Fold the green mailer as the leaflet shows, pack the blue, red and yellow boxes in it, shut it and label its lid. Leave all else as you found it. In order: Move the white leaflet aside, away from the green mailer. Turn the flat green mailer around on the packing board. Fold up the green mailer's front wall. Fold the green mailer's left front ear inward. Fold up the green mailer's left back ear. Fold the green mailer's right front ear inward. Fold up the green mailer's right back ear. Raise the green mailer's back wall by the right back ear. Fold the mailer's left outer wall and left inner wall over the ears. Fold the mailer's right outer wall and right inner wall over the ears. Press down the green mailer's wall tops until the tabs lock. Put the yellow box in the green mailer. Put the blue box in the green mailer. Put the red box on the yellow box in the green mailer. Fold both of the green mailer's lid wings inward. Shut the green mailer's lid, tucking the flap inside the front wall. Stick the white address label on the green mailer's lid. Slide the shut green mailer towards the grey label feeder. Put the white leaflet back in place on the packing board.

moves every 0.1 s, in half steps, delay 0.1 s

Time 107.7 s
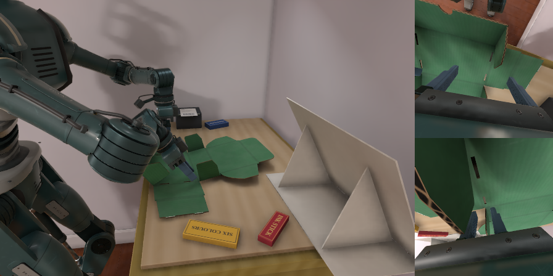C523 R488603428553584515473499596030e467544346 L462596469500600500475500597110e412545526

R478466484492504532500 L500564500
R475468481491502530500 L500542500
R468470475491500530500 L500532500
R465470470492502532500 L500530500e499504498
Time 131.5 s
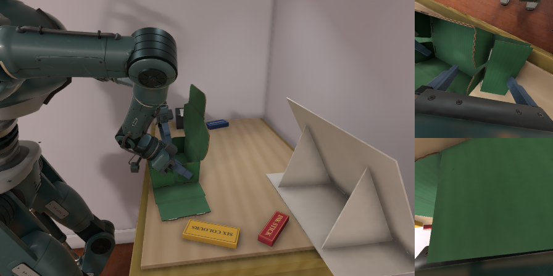C523 R486604428572567518476499597002e476513373 L461601477527588461474545585110e386542541

L527460478497484467500
R500520500 L528466476500482468500
L529472473502482470500
L526478470505484471500
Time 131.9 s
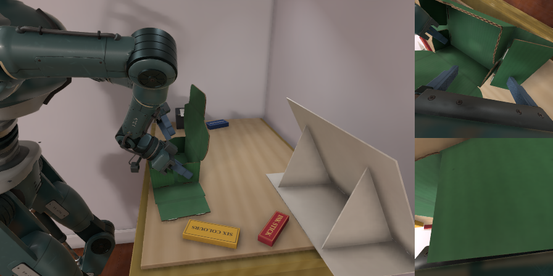C523 R486604428572567518476499597002e476514373 L466593473550579465475552582110e382543541

L520486470505488477500
L508492474
L503496482499498496500
L501500491
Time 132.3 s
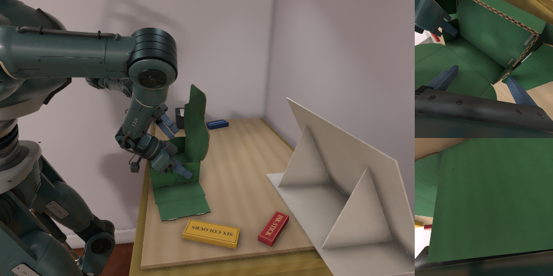C523 R486604428572567518476499597002e476514374 L470589467565571473476553581110e384550537

hold
hold
hold
L475494525497502505494
L451490550495506510500
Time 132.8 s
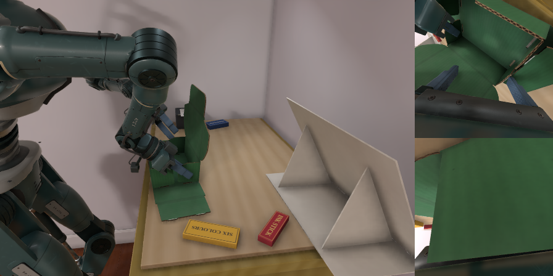C523 R486604428572567518476499597002e476514374 L470588466565571473476553581110e384551536

L449512561489514516500
L455536561484518522500
L458550569484518527500
L462550563483518525500
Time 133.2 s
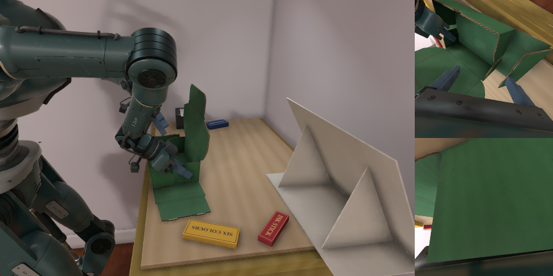C523 R486604428572567518476499597002e476514374 L459590477554575462477556579104e372537545

L480524536487510513500
hold
hold
L502502499
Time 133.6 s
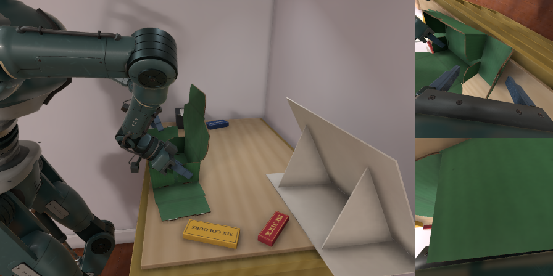C523 R486604428572567518476499597002e476514373 L453596486542576451477561576104e367531547

hold
L502502499501500502500
hold
hold
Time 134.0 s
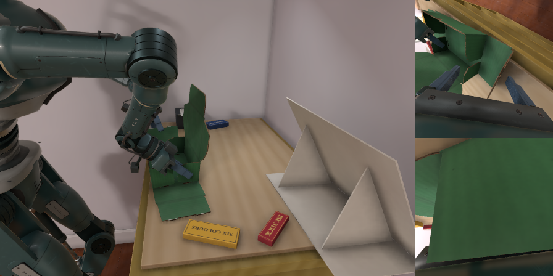C523 R486604428572567518476499597002e476514373 L453596486542577452477560576104e368532547

R501520497512500498500 L509514489502508512506
R503518497519500500500 L518526477504516524500
Re499520492 L518524477505514521500
R502520499507502496500 L511518488505508515500
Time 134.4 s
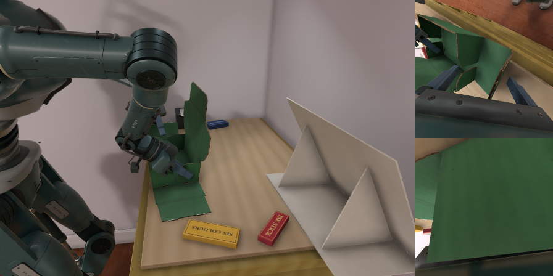C523 R486604428570568523476492597002e476514370 L456600483530582451476556579110e374536545

L508516493504506511500
L510514492503506509500
L506508494503504508500
hold
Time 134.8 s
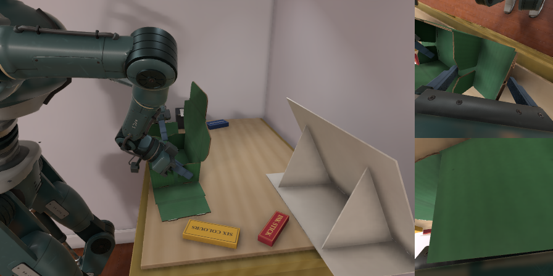C523 R486604428570567523476492597002e476513370 L457603481520585452476552582110e381540543

hold
hold
L507494489499498496500
L514484478502494493500
L518478477504490488500
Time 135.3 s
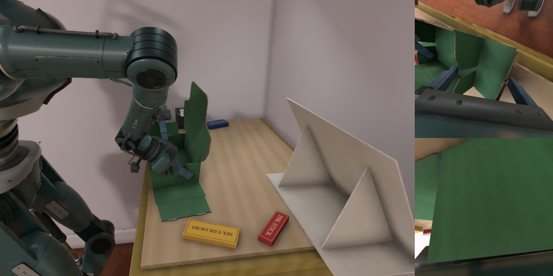C523 R486604428570567523476492597002e476513370 L458602480521585452476552582110e382540542

L521474480506488481500
R500520500503500495500 L524470477504486475500e495496504
R501520502500500494500 L525470475503484472500
R501520502497500492500 L527474472503484472500
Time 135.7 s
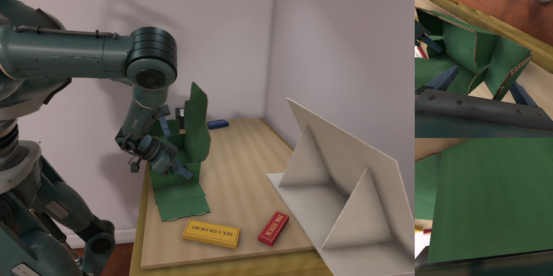C523 R486604428570567522476493597002e476513371 L462595475539583460475552582110e382540543

R501520502497500492500 L527478472501484472500
R501520502497500492500 L527480474499484473500
R501520502497500492500 L523484475496486476500
L521484476494490481500
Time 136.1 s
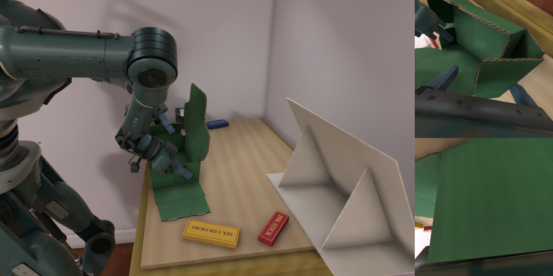C523 R486604428571567519476497597002e476513373 L466591470557575466476555580110e382544541

L517486482494494487500
L511492490496496493500
hold
L502502499
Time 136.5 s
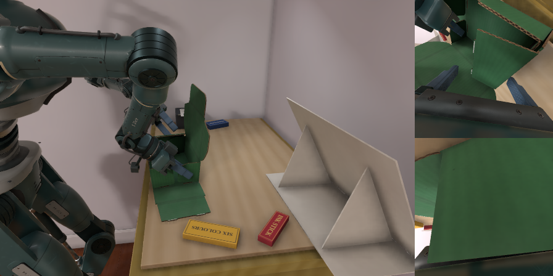C523 R486604428572567519476498597002e476513373 L469588466567567467477560576110e381548539

hold
hold
L499508511497502499460
L499514522495502497460
L499516523503500501460
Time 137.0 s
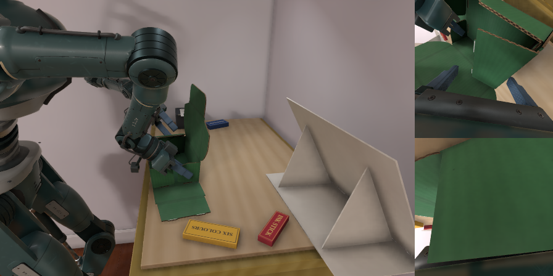C523 R486604428572567518476499597002e476513374 L469588467567566466477561576107e380548539

L499518517512500504460
L499518511519500506460
L500516506523500507490
L503508497517500507490
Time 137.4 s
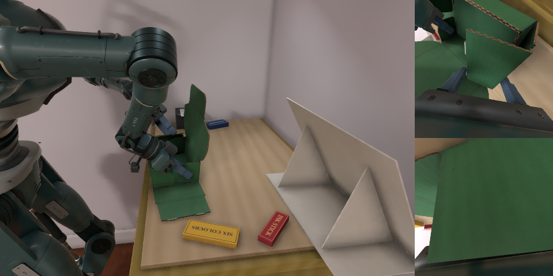C523 R486604428572567518477499597002e476513374 L468592472565571473476553581074e379547540

L503504495510500505490
L503504501505500503490
L503504497503500501490
L503508497513500506490e525504492
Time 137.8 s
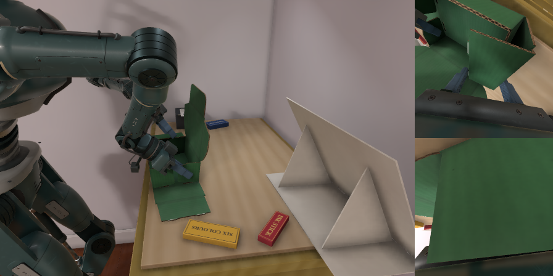C523 R486604428572567518477499597002e476513374 L468593473562576482475542587070e383548538

L503512495526500508490e542510482
L503516497533500510500
L503518497534500512500
L503520497531500511500
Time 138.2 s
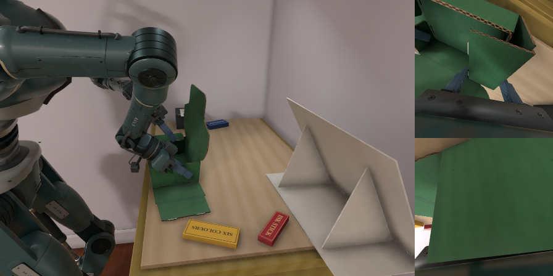C523 R486604428572567518477499597002e476513374 L468595473558581495473525593069e391550535

L504526499531500511500
L501532504531500511500
L498540513534500512500
L495546523539498514500
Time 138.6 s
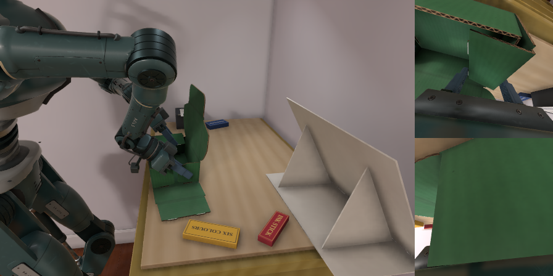C523 R486604428573566518477499597002e476514374 L468596471554583513472503596069e400553528

L493550530541498516500
L491550535537498517500
hold
L490548539
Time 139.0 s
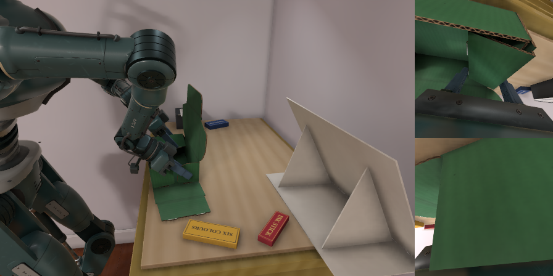C523 R485605428572567518477499597002e476514374 L469597469554581521473493596069e404555524

hold
L491546537525496517525
L497530516511496513500e514500491
L513490475490500501500e516498492
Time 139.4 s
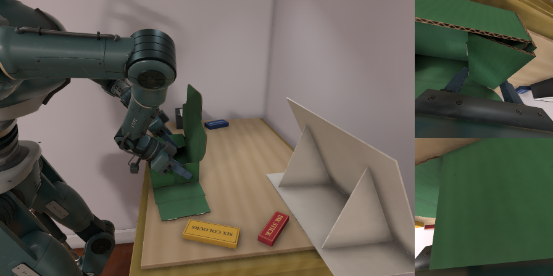C523 R485605428572567518476499597002e476514374 L468599471551582524472489595075e404555524

L510466461475500494500e501496502
L504474475470500491500
L498484488468500492500
L496486493467500490500
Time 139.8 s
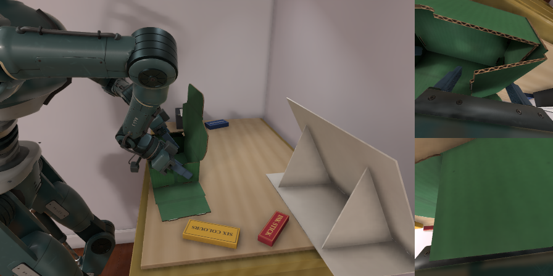C523 R485605428571568519476498597002e476513373 L469596466554584510472507596094e403555526

L494486496467500490500
L494486500465500491500
L494486502465500489500
L492486503465500489500
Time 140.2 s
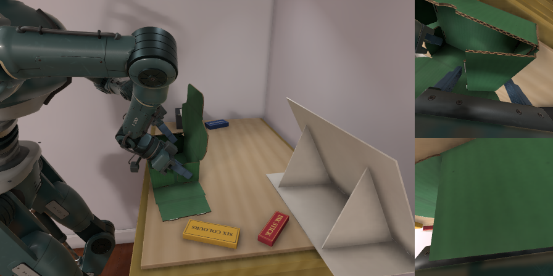C523 R485605429571568519476498597002e476513373 L468592465560579489473533590094e392553533

L493486504465500491500
L493486504467500490500
L495488504470502491500
L495492504474500492500e466476518
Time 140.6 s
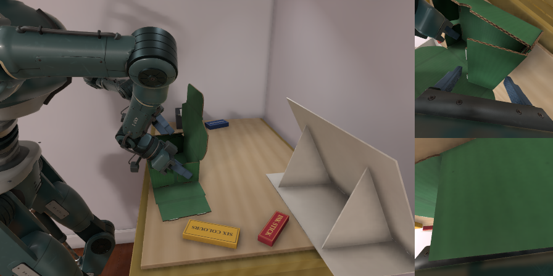C523 R485605429571568519476498597002e476513373 L466589467566569470477557579094e380549538

L499496503484500495500e482484510
hold
hold
L497498503488496496500
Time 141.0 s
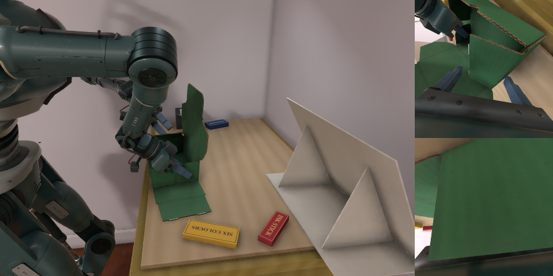C523 R485605429571568519476498597002e476513373 L465588467568562461479567571094e375546541

L492494507477494493500
L492496507482498496500
hold
hold
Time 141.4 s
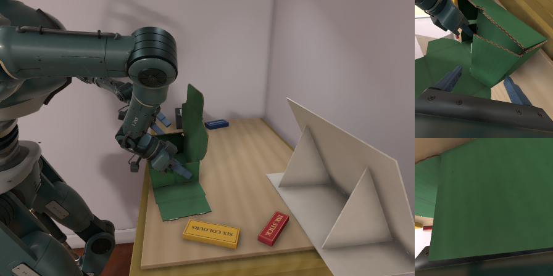C523 R485605429571568519476498597002e476513374 L464586469571555456480576562094e370544542

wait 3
L504502499
L506502498
hold
hold
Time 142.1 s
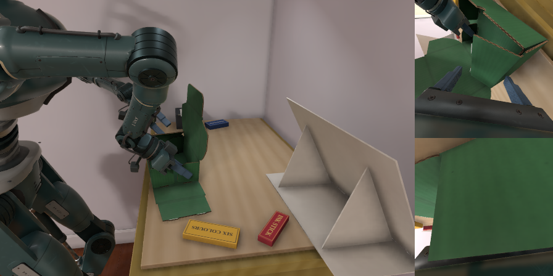C523 R485605429571568519476499597002e476513374 L464587468571555456480576562094e370544542

hold
L501508504500498500468
L501516508
L503520509501500502500
L505518509505502503500
